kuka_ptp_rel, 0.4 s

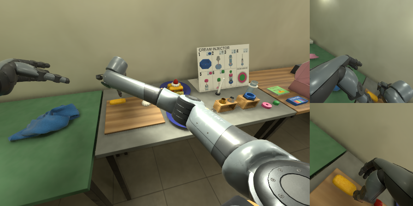R joints 70 25 -51 61 37 -74 53, 778 -87 91, 1 0 -100, 99 -14 1, 46, tips 17 16 123, 26 78 125, 6 78 125, -13 40 67. L joints 48 69 -12 121 -123 70 -75, 573 112 332, 49 -70 -52, -84 -55 -5, 96, tips 17 13 122, 29 -106 123, 6 -107 125, -18 -107 121. Torso joints 587. Base. Head -23 39. Camera 129 -34 503, 71 -31 -63, -40 -92 0

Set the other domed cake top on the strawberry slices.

R: PTP_REL {A1 -0.01, A2 -4.41, A3 -3.01, A4 -5.32, A5 -1.39, A6 3.86, A7 2.24}
L: PTP_REL {A1 0.12, A2 -0.06, A3 -0.08, A4 -0.03, A5 -0.04, A6 0.07, A7 0.01}
